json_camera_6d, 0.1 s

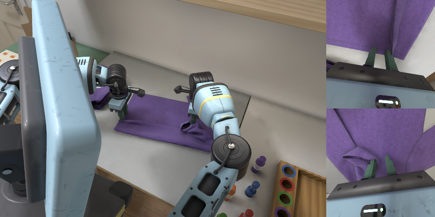R 130 46 936, -2 67 74, 27 -71 65, 26. L -168 26 943, -1 67 74, -27 71 -65, 26. Base. Camera 743, 2 -67 -74
{"right": {"position": [0.130, 0.046, 0.936], "rotation": [-0.963, -0.211, 0.166, 0.268, -0.710, 0.651], "gripper": 0.026}, "left": {"position": [-0.168, 0.026, 0.943], "rotation": [0.962, 0.211, -0.176, -0.274, 0.712, -0.646], "gripper": 0.026}, "base": [0.000, 0.000, 0.000]}

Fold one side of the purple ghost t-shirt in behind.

{"right": {"position": [0.131, 0.035, 0.931], "rotation": [-0.963, -0.211, 0.165, 0.267, -0.710, 0.651], "gripper": 0.026}, "left": {"position": [-0.166, 0.017, 0.938], "rotation": [0.962, 0.211, -0.175, -0.274, 0.713, -0.646], "gripper": 0.026}, "base": [0.000, 0.000, 0.000]}
